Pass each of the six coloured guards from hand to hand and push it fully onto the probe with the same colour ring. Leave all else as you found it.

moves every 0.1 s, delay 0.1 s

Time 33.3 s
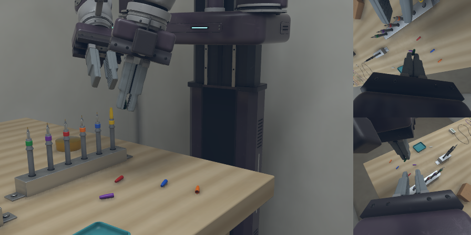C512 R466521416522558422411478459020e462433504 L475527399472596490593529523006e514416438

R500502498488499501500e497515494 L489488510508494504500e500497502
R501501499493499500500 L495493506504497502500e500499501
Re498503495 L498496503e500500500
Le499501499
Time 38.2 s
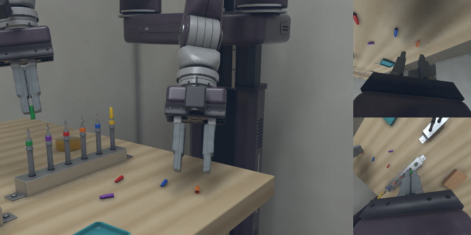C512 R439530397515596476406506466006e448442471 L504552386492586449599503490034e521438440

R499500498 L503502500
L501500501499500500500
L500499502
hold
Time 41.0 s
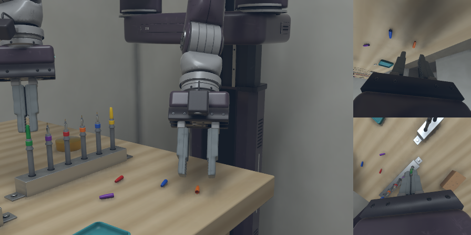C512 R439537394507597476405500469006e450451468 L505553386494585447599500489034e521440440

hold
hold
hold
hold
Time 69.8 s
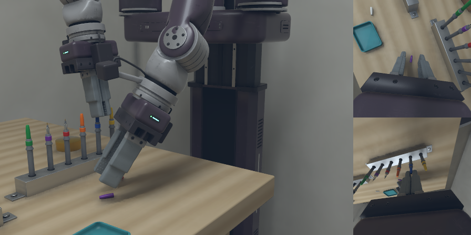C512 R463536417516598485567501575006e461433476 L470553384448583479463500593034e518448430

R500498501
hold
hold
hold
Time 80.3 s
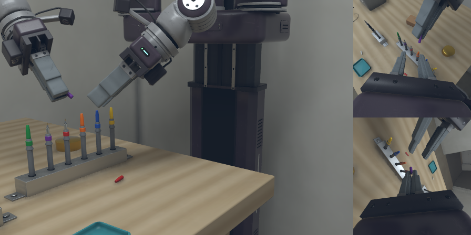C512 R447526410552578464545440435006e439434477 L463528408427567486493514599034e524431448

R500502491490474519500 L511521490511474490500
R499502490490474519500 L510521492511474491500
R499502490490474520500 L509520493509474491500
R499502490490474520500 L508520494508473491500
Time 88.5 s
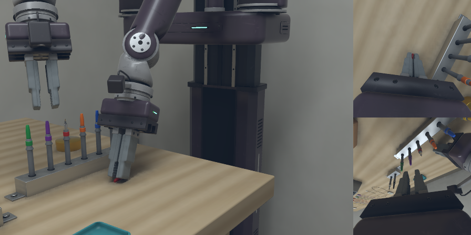C512 R446528396514593466592500540017e452435471 L472559401484591461408500539006e513454455

hold
hold
hold
R499499503501504498535 L501497501500500500497
R498499505503509494500 L501492501500501500500
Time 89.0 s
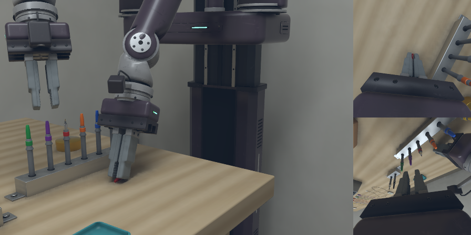C512 R446528396515593466592500540017e452435471 L472559401484591461408500539006e513454455

R497499509506515490500 L499482501499505501500
R496499512509520486500 L497475503498510502506
R496499515510524483500 L495471507498517504500
R496499514511526482500 L493470509497523505500
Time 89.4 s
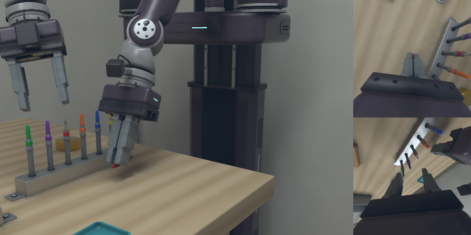C512 R445528400522593471597482515052e449436472 L471552402478590462412499548006e514448456

R498499514511526482500 L491470510495527506500
R500499513511526482500 L490471510494529506500
R502499513511526482500 L490472511493529507500
R503499512511527481500 L491474511491528508500
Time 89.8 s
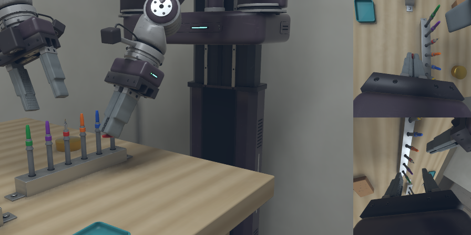C512 R444528405536590474587458474052e444437473 L467539405457584467437498578006e518436455

R505498511511526481500 L491476512490528509500
R506498511511526482500 L491477512488528509500e511494499
R508498511511526482500e495500501 L492478511487526510500e508494495
R509498510510526482500e496501502 L492479511486525511500e506496492
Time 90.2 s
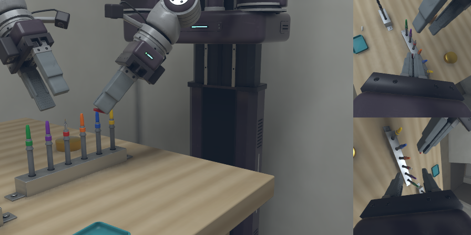C512 R446527409549583472556446437052e440437475 L464530410436573476472507596006e523431456

R510499509510526482500e495498505 L492482511485524511500e506501493
R511497508511526482500e496495504 L492483511484524511500
R512497508511525482500e498498502 L492484510483522511500e504506492
R512498508509523484500e499497504 L494487510484519511500
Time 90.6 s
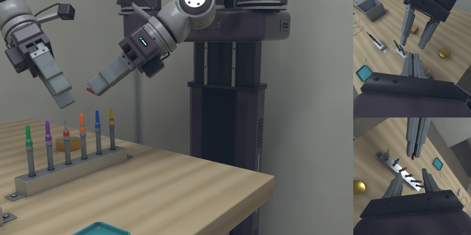C512 R450527413557574464512448415052e438435477 L460522414420558486503527596006e526430454

R509499506506517488500e500498503 L495491508488513509500
R506498504504511493500e500498502 L497494505493508506500
R504498502502505496500e500500500 L499496503497504503500
R502499501501502498500e500501500 L500498502499502501500
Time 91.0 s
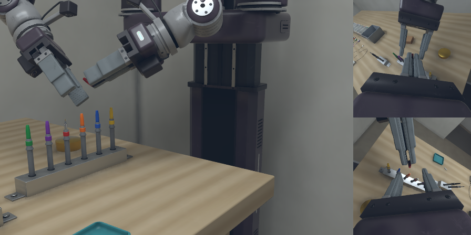C512 R453527414559568456485456411052e438433478 L458519417412548492515542589006e528433453

Re499502500
hold
hold
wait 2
R502497502500500500468
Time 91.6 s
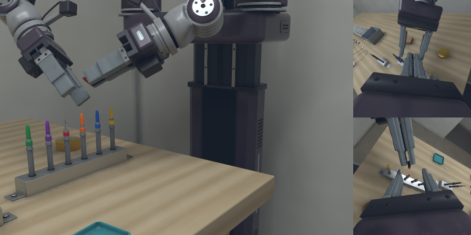C512 R453527414559568456484457411052e438433478 L458519417412547493516543589006e528433453

R502495503
R503493504
R504492505
R504491504
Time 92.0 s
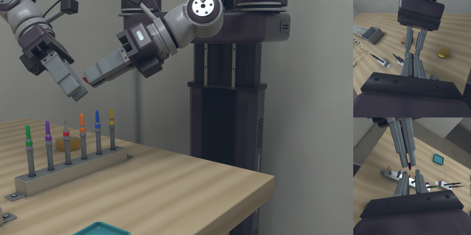C512 R454525415559568456484457411020e438432479 L458519417412547493516543589006e528433453

R503492504
R502494502
R502496502
hold
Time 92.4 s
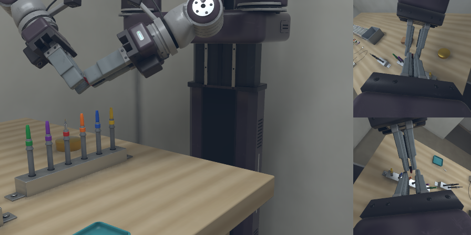C512 R455522416559568456484457411020e439429480 L458519417412547493516543589006e528433453

hold
hold
R500498501500500500480
hold
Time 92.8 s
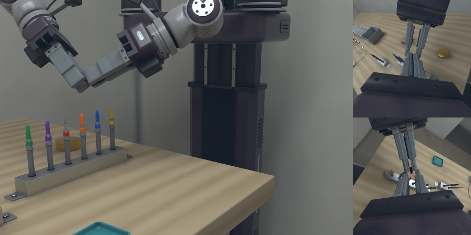C512 R456522417559568457484457411019e439428480 L458519417412547493516543589006e528433453

hold
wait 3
L500499501500500500528
hold
hold
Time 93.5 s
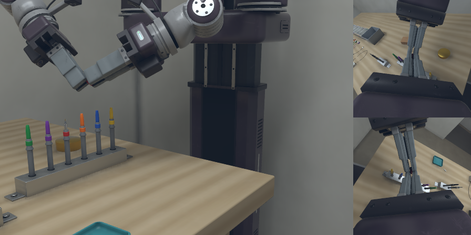C512 R456522416559568457484457411006e439428480 L458519417412547493516543589006e528433453

hold
R500500501 L501499501
R500501500500499501500e499502500 L503498501e500497497
R500502499498496502500 L507496501e501494496
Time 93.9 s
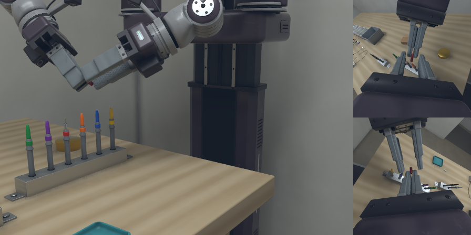C512 R455522416559568457484457411006e439428480 L458519417412547493516543589034e528433453

R500503498496491505500e499503499 L510494500499500500500e503492496
R500504498495485509500 L515494497499499499500
R500503496493479513500 L521495494499499497500
R499503496491475516500 L525496489498499496500
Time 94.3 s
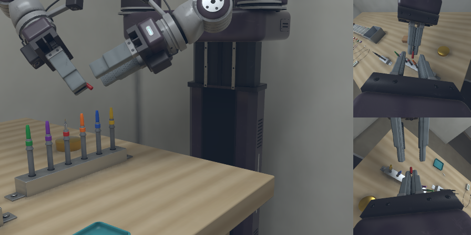C512 R455524415560571463503451413006e440430479 L464517416413548492516543589034e529430451

R499503495490473517500 L528497485497499495500
R499503495490473517500 L531499483497498494500
R499502495490473517500 L532500481497497493500
R499503495490472517500 L532500481497498493500
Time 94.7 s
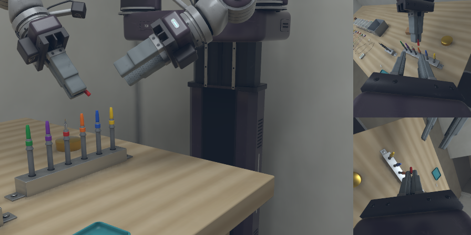C512 R455525413554580474547446430006e442432476 L476516409417554488517546587034e535427450

R498503495490472517500 L532500481497498492500
R498502494490473517500 L529501482497498493500
R498502494490473517500 L525500485497498494500
R498503494490473517500 L519500489498498495500
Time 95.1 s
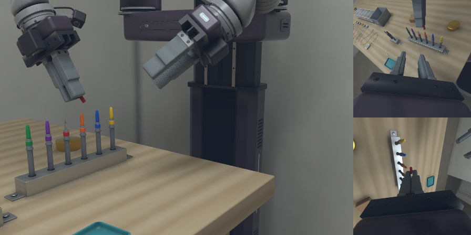C512 R454527410542589481582454465006e446434474 L489517401423561483519548586034e541424449

R497503494490473517500 L513499492
R498502494490473517500 L507500496499499498500
R498501493490473517500 L503499499
R497501493490473516500
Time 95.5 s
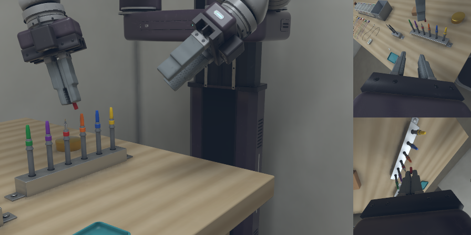C512 R453528407526595481597475507006e451433472 L494517398426564481519548585034e543423448

R497501493490474515500
R498501495492479513500
R499500497495486509500
R499499499497492505500
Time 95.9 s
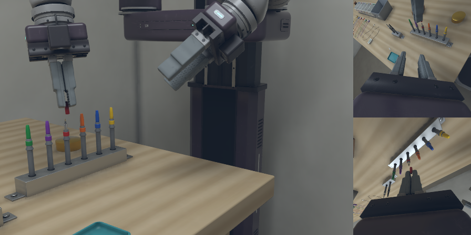C512 R452529403514596476591497541006e455432472 L494517398426564480519548585034e543423448

R499499500498497503500
hold
R500499501500500500500
hold
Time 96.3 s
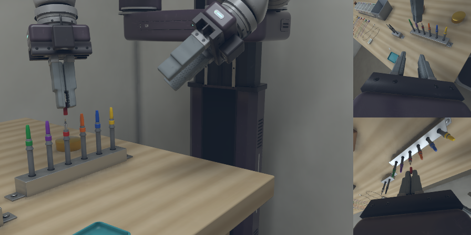C512 R452529403511596475589502545006e456432472 L494517398426564481519548585034e543423448

hold
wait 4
R499498502
hold
hold
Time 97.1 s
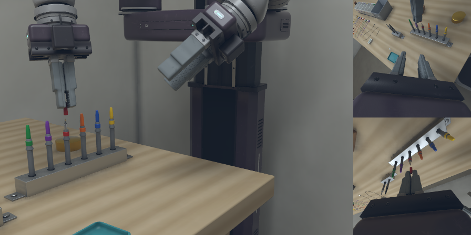C512 R452529403512596475589501545006e456432472 L494517398426564480519548585034e543423448

hold
R500500502
R499502502
R498504502
R498505502
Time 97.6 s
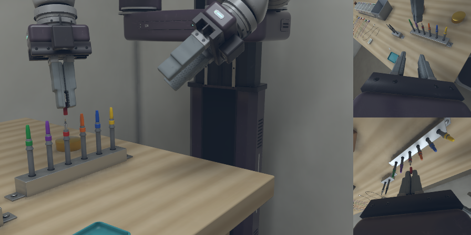C512 R452529403512596475589501545006e456432472 L494517398426564480519548585034e543423448

R499506501
R500507501
R500507502
R500506502
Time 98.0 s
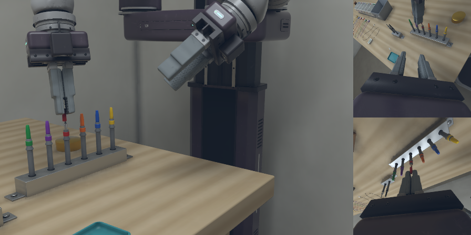C512 R451532403512596475589501545006e456434471 L494517398426564480519548585034e543423448

R500507502
R500508502
R500507502501500500500
R500509502
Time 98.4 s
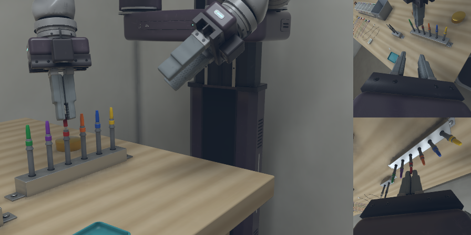C512 R452534403511596475589501545006e456436471 L494517398426564480519548585034e543423448

R499509502
R499506502
hold
hold
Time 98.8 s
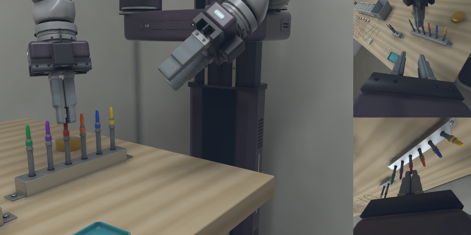C512 R452536403511596476589501545006e456437470 L494517398426564480519548585034e543423448

hold
R500502502
R500498502
hold
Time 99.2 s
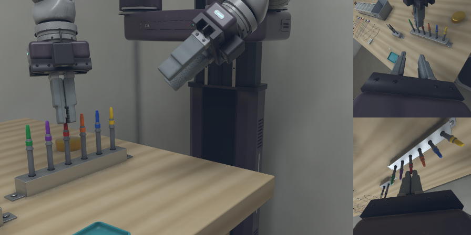C512 R452536403511596476589501545006e456437470 L494517398426564481519548585034e543423448

hold
hold
hold
hold
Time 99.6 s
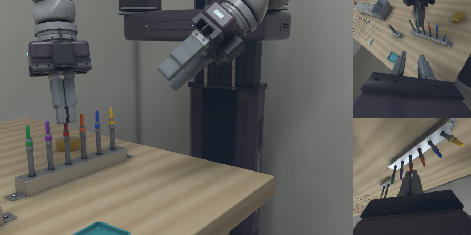C512 R452536403511596476589501545006e456437471 L494517398426564481519548585034e543423448

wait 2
R500501501
R500504501
R500505501
R500505502500500500511
R500504502
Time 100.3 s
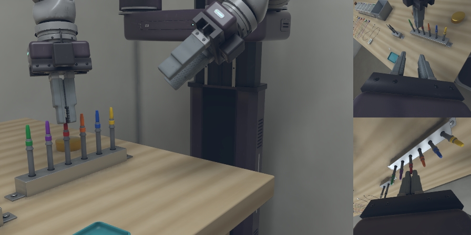C512 R452536403511596476589501545006e456437470 L494517398426564480519548585034e543423448

R500500500
R500495501
R501493502
R500491502
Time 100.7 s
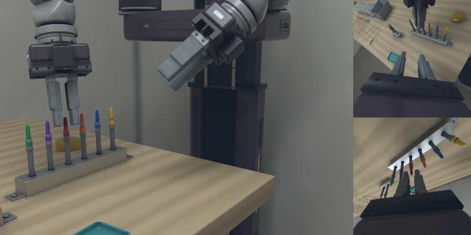C512 R452537403511596476589501545017e456438470 L494517398426564481519548585034e543423448

R499488501
R498483502500501499500
R497478503500503498500
R493477507501508496500
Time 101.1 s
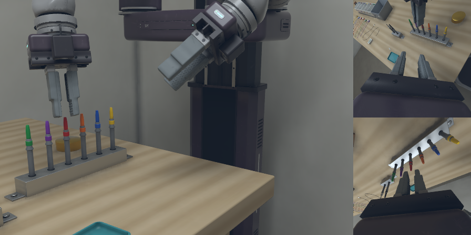C512 R452532403511596476589501545017e456434471 L494517398426564481519548585034e543423448

R487481512502513493500
R480487516503519490500
R475491519503524488500
R474493520504526487500
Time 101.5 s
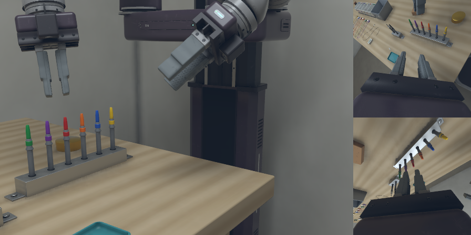C512 R446524407516596475596491528017e452428475 L494517398426564481519548585034e543423448

R474493520504526487500
R474492520504526487500
R475492520503525487500
R476493519503524488500
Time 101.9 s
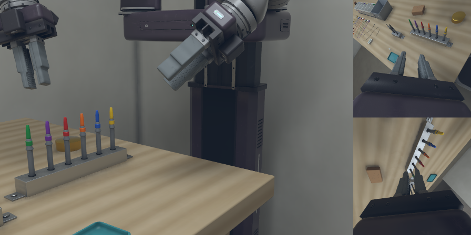C512 R435521415524593473596472490017e443424481 L494517398426564481519548585034e543423448

R478494516503522489500
R483496512503516491500
R489497508502510494500
R495498505501505498500
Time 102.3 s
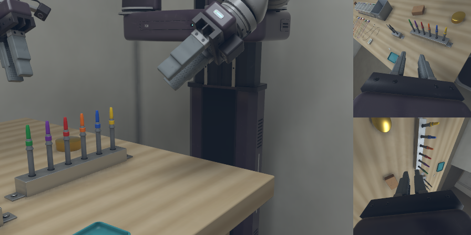C512 R426519421530590468582459460017e436422485 L494517398426564480519548585034e543423448

hold
R501499501
hold
hold
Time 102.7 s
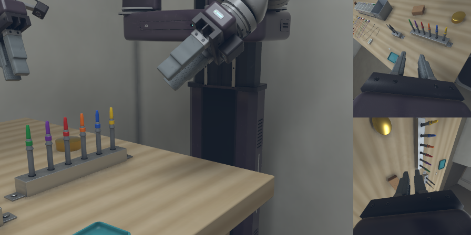C512 R425519422530590467579458456017e435422486 L494517398426564480519548585034e543423448

hold
hold
hold
hold
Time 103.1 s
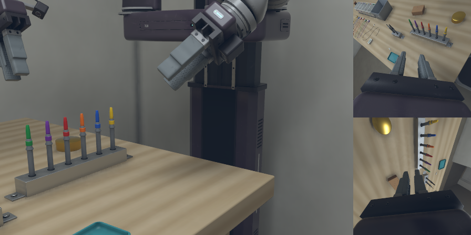C512 R425519422530590468579458456017e435422486 L494517398426564480519548585034e543423448

hold
hold
hold
hold
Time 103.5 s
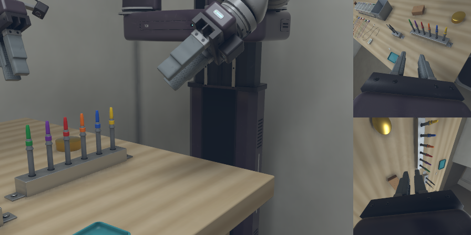C512 R425519422530590468579458457017e435422486 L494517398426564480519548585034e543423448

done
